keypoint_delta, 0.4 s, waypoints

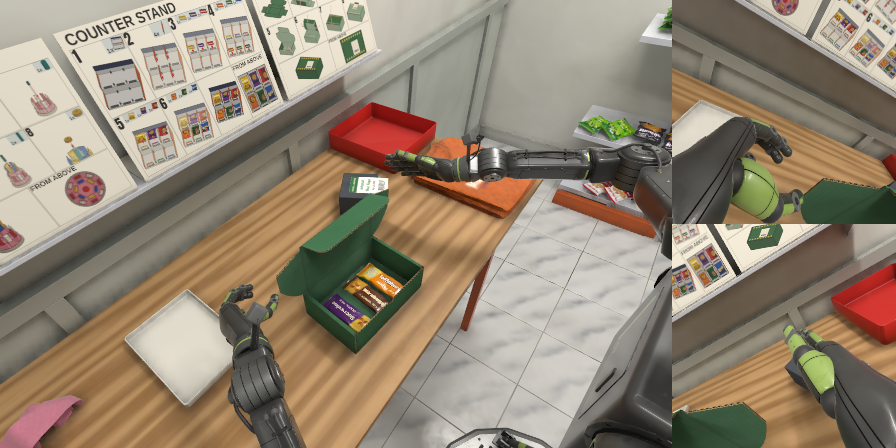R 126 628 780, -84 42 -34, -37 0 93, 28, tips 55 104 74, 27 144 97, 5 150 107, -17 143 100, -40 122 85. L -187 627 450, 29 43 86, 95 0 -32, 40, tips 15 -19 124, 24 -74 125, 6 -74 125, -10 -40 66, -21 -39 59. Base. Camera 816, -4 70 72, 100 6 0

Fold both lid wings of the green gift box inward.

R499499500505502487495502512t523470518i499486514m500496503r500483513l500494506 L500500500495501501504501498t500500500i500500500m500500499r500500500l500500501 B500500500
